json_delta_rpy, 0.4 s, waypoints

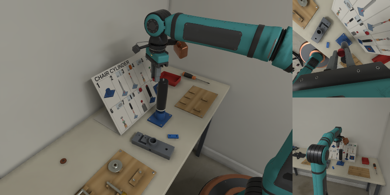R 603 184 1049, 0 0 -100, 97 -22 0, 23. Base. Camera 94 648 1455, 62 -51 -60, -62 -79 3

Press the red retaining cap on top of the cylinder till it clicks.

{"arm": {"position": {"x": -1.0, "y": -50.7, "z": 28.6}, "rotation": {"roll": -0.3, "pitch": -0.1, "yaw": -0.1}, "grip": 0.00}, "base": {"forward": -0.1, "left": -0.1, "turn_left": 0.0}}
